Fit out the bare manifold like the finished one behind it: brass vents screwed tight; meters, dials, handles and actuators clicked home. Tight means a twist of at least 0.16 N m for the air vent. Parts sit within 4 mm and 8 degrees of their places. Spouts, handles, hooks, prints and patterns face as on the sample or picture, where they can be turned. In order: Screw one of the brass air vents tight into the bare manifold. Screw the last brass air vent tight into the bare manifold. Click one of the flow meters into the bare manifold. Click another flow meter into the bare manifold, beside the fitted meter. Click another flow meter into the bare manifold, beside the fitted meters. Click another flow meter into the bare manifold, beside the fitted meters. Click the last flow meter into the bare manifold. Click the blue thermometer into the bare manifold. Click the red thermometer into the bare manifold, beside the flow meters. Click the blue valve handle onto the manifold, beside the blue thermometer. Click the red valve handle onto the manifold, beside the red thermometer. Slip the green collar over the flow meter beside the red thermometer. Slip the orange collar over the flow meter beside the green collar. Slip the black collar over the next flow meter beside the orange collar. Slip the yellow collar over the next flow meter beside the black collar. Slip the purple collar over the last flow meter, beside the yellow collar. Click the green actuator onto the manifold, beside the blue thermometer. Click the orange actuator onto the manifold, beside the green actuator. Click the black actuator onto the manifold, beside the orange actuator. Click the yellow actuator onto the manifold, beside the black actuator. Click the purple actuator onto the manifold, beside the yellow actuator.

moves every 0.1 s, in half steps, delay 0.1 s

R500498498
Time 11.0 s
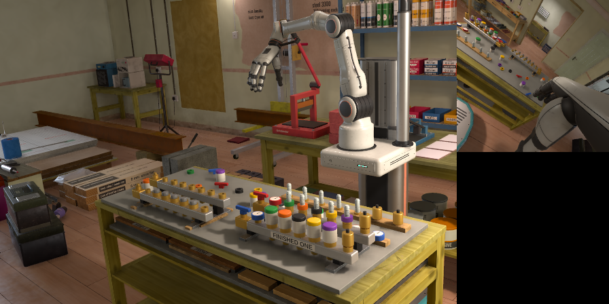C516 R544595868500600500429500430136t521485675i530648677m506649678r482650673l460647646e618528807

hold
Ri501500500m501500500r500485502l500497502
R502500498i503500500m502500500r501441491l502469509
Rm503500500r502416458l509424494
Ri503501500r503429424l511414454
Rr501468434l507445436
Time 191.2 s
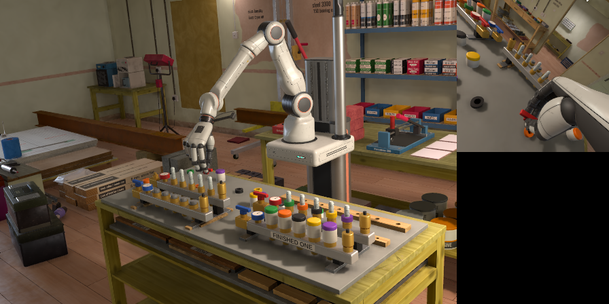C516 R460660761500600500450500413008t522551676i534580678m510580678r486559581l469559573e545531825

R405468487500518502500
R403468487500516502500
R403468487498514502500
R405472487498514502500
R407474486500514502500
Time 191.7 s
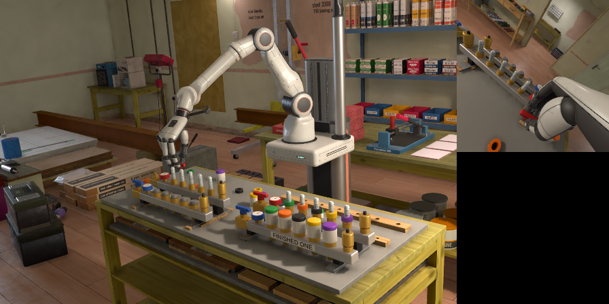C516 R433651758501600500437501422008t521551676i534580678m510580678r486560579l469559572e532537821

R411474488501514504500
R430482491499510504500
R455492495498506502500
R477500498
R493502497
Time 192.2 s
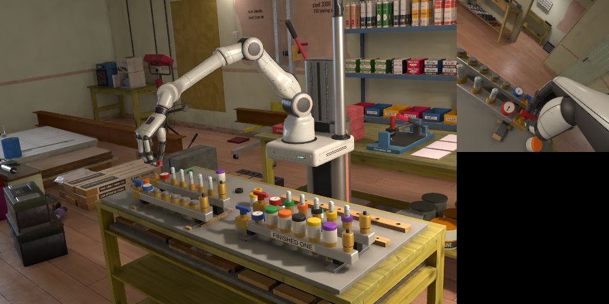C516 R411646755502600501430502429008t521551676i534580678m510580678r486560579l469559572e520546817

R502502498
hold
R502498502
R500498502500500502500t503521493m498489495r500501500
hold
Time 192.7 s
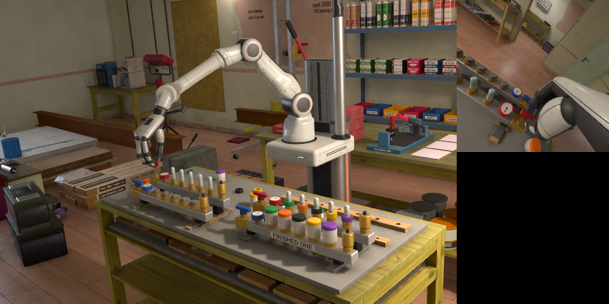C516 R410647754501600500429501429008t521551676i534580678m510580678r486560579l469559572e520547817

hold
hold
hold
hold
R504506499496500501500
R504512499492500499500
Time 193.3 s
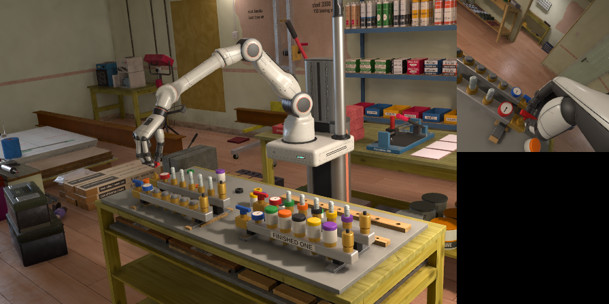C516 R410647754500600500429500429008t522551676i534580678m508580678r486561580l469559572e520547817

R502518502490500500500
R500520502492500499500
R502520502
R502518502498502500500
R502512502
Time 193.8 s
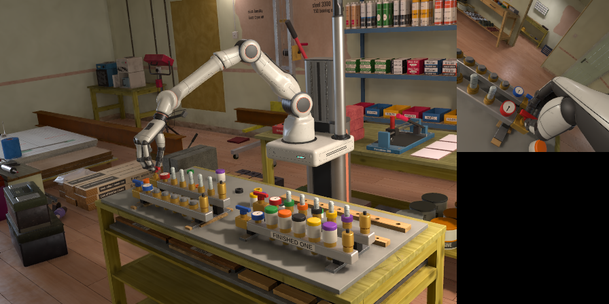C516 R410653754501600494429496429008t522551676i534580678m508580678r486561580l469559572e518548818

hold
hold
hold
R504508501t504525491i497486495m500487494
R504514501t505533487i496482493m499484492
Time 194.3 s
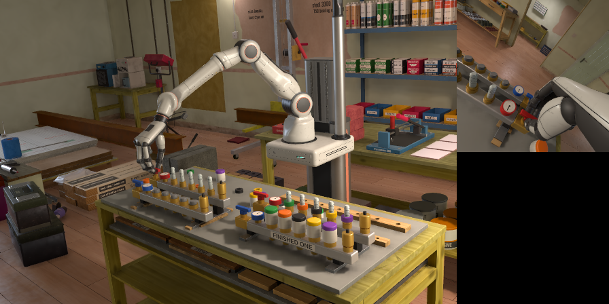C516 R410654754500600494429496430008t522551676i534580678m508580678r486561580l469559572e518548817

R504518501t505534486i496481492m499483491
R507518503
R507524503t505534486m499483492
R507530503
R507534503t503534486i496483493
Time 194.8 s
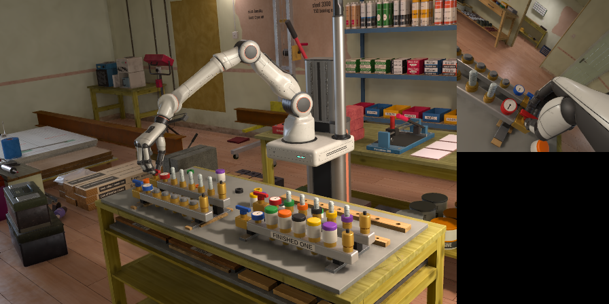C516 R410656754499600493429495430007t522551676i534580678m509580677r486561580l469559572e517549817

R509538503
hold
hold
R506522501
R504508501
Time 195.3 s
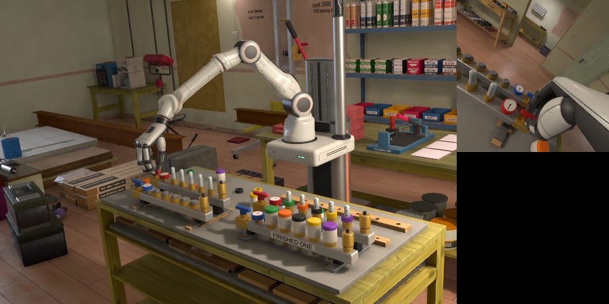C516 R410656754499600493429494430007t522552676i534580678m509580677r486561580l469559572e517549817

R504500501
R504494501
R504494501
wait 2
Rt502518494i498491497m499491496
R504496499t500499500i500499500m500499500
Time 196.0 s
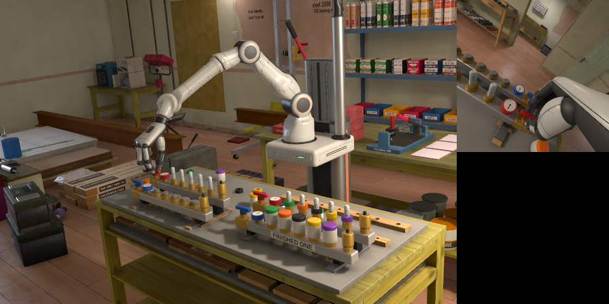C516 R410656754500600494429496430007t522552676i534580678m509580678r486561580l469559572e517549817

Ri500501500m500501500
Rt500499500i500501500m500501500
Rt500499499i500502499m500502499
Rt500498500i500502500m500502500
Rt500495500i499506499m500506499r500499502l501498504
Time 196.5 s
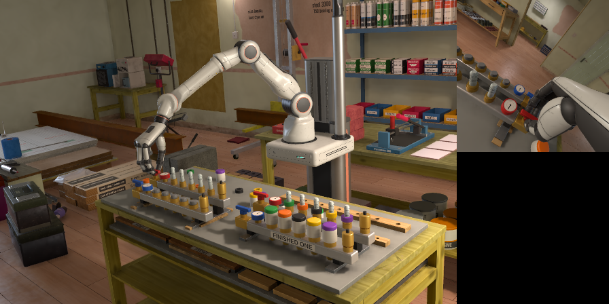C516 R410655754500600494429496430013t521549676i535583678m509583678r486561580l469559572e517548817

R500496502t500496501i499505500m500505500r500497509l500498504
R500486502r500499507l501498508
R503474504i500501500r500499504l501498507
R508456513r500500503l500500504
R515448530t500497500i500503500m500503500l500500502
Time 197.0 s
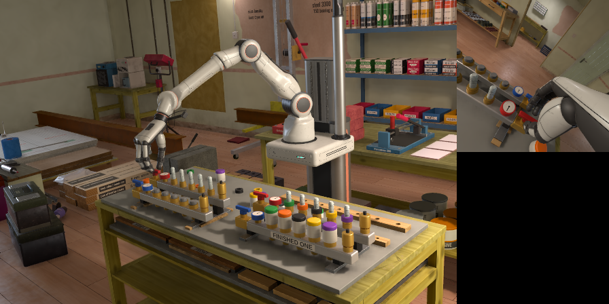C516 R410652754500600494429496430023t521544676i534588678m509589678r486559587l470556581e518548818

R526464559502502500500t500492500i500508500m500508500r500500503l500500503
R535494581r500500503l501500502
R538516589502502500500r500500503l501500502
R541526591504504499500r500499502l501499501
R540530589r500499502
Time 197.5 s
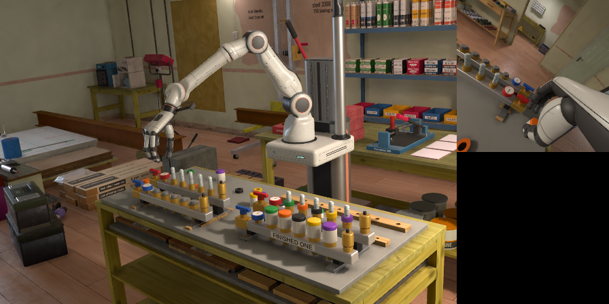C516 R418648773499600495427496431038t521537676i534596678m509596678r486558592l470556584e527539825

R540532587504502497500
R538536589504502497500
R538538587504502497500
R538536585504504499500
R540538587
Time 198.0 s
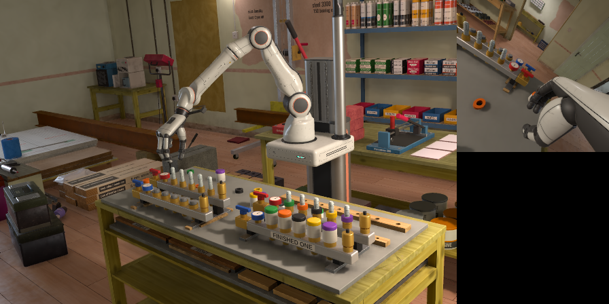C516 R428657797500600497426498433038t521536676i534596678m509596678r486557593l470555585e533535833

R540538585504502497500
R538540583504502497500
R534540576504502499500
R531540568504502499500
R521534545
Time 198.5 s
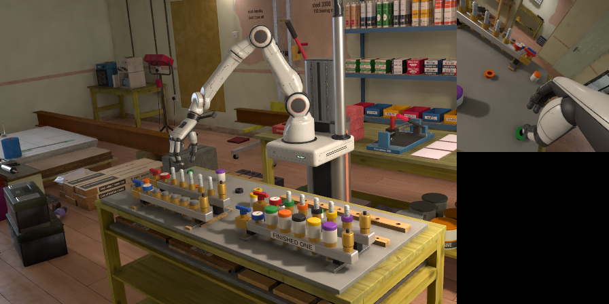C516 R438668820499600499424499435038t521536676i534596678m509596678r486557593l470555585e535534840

R512526522
R506516509
R502508502
hold
hold
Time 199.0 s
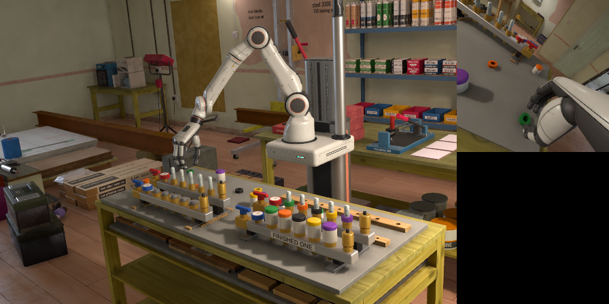C516 R440674825500600500424500435038t521536676i534596678m509596678r486557593l470555585e533535843

R502498500500502500500
hold
R502498500500500500500
hold
R500500500
R502508500
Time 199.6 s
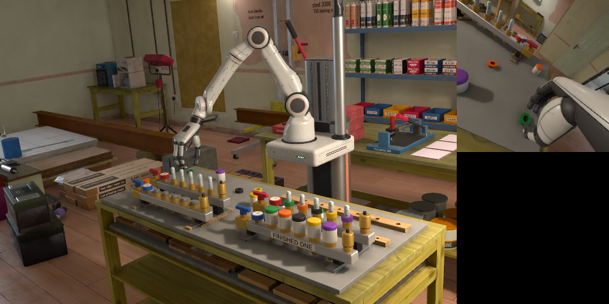C516 R440674825500600500423500436038t521536676i534596678m509596678r486557593l470555585e533535842

R502518500
R502524500
R500522500
R502514500
R502506500t500503500i500498500m500498500
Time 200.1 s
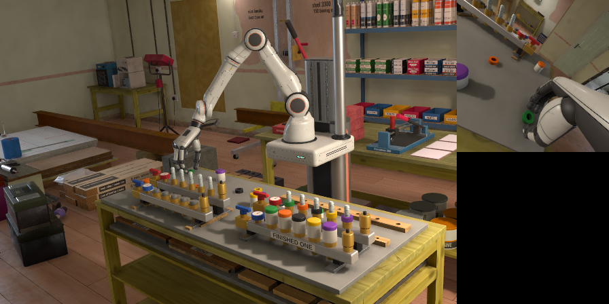C516 R440679825500600500424500436038t521536676i534596678m509596678r486557593l470555585e529537843

R502502500t500505500i500496500m500495500
hold
R502500500t500504500i500496500m500495500
Rt500504500i500496500m500495500
R500500500i500496500m500495500
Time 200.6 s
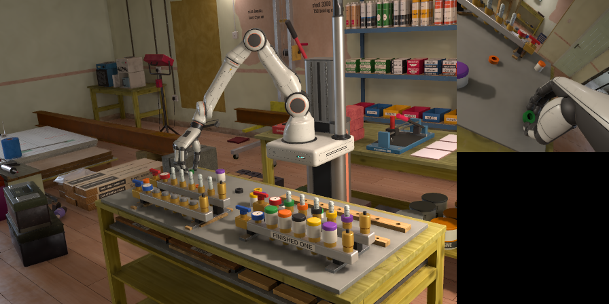C516 R440680825500600500423500436028t521542677i534592678m509591678r486557593l470555585e529538843

R500500500t500499500i500501500m500495500
Rt500506498i499498499m500498499r500500499l500501499
Rt501514496i499495498m499496497r500500496l501501497
Rl501501496
Rr500500496l501501496
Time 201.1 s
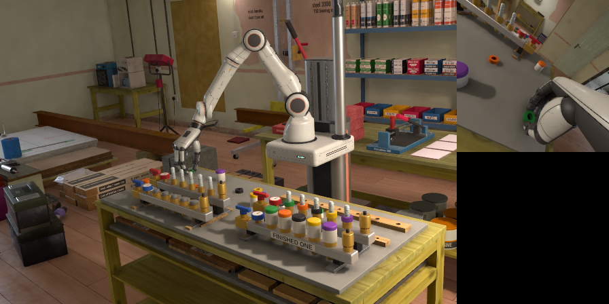C516 R440680825500600500423500436024t521543676i533590677m509588677r486557591l470556583e528538843

R502496500i499494499m500495498r499500496l501501496
R502486500500498500500t501512497r499500496
R502470498r500501496l500501497
R500444488500496500500t501513497i499493498m500494498r500501496l500500497
R500424476500492500500r500501496l500501497
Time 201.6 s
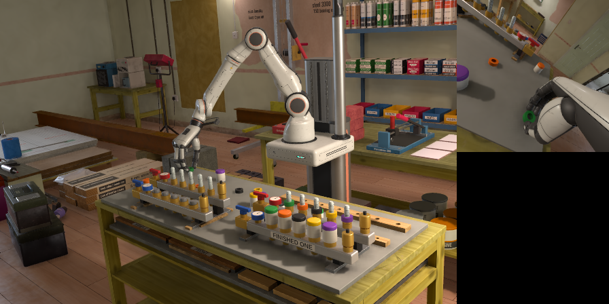C516 R440676825500600500424500435024t521544676i533590678m509588677r486558585l470557577e530537843

R497416456500490500500t501515496i499492498r500501496l500501497
R496420436500490500500t502517496i499491498m500493498l500501497
R493428416500490500500t502517495r499502498l500501498
R493442408500490498500t502517495m499492497
R491452404500490498500r499502499
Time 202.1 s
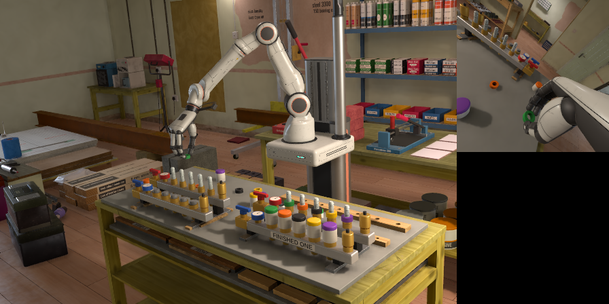C516 R439655808500600500430500428023t521544676i534590678m509588678r486559580l469559573e541531838

R492458400500490500500
R492466398498490500500
R492472400498490500500
R492474398498490500500
R493474394498490500500
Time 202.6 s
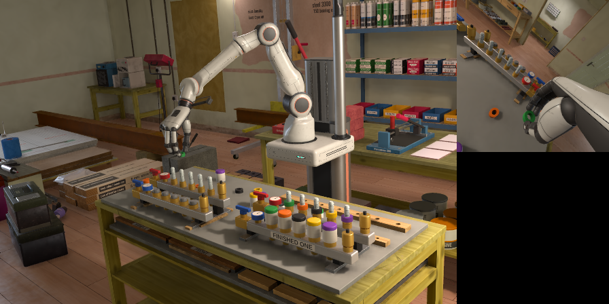C516 R436645780501600501438501422023t521545676i534590678m508588677r485560580l469559573e541532831

R493476394498490502500
R492478396496490503500
R491480394496490501500i498490497m500492497r500501499
R492482398498492500500
R492486402498492500500
